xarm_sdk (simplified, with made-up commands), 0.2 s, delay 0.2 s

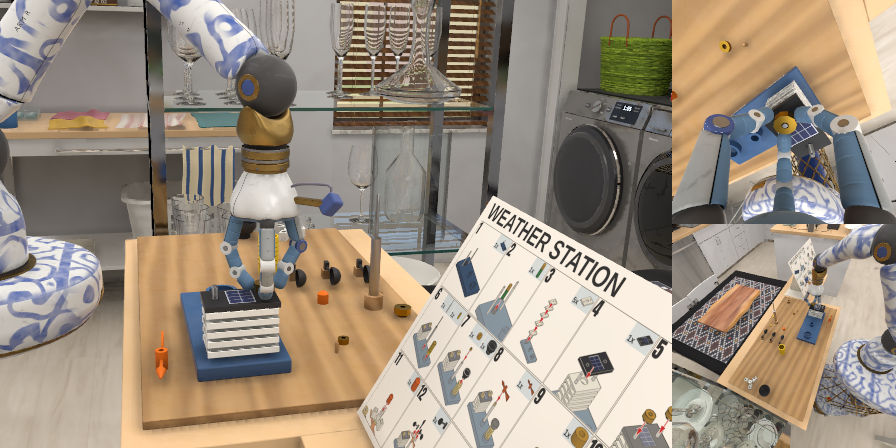R 441 -227 1002, -1 1 -100, -91 -40 0, 28, tips 0 -22 146, 19 11 146, -19 11 146. Base. Camera 281 -1132 1336, 26 93 -27, 96 -26 3
arm.set_servo_cartesian([441.2, -226.8, 1002.1, 179.9, 0.5, -66.1])
arm.set_gripper_position(169)
arm.move_thumb(0.0, -22.3, 145.9)
arm.move_index(19.5, 10.9, 146.4)
arm.move_middle(-18.6, 11.2, 146.0)
base.move(0.0, 0.0, 0.0)

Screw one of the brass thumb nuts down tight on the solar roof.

arm.set_servo_cartesian([441.6, -228.1, 1002.7, 180.5, -0.1, -13.2])
arm.set_gripper_position(199)
arm.move_thumb(0.0, -24.6, 145.9)
arm.move_index(20.8, 11.3, 146.1)
arm.move_middle(-21.6, 12.7, 146.0)
base.move(0.1, -0.1, 0.0)
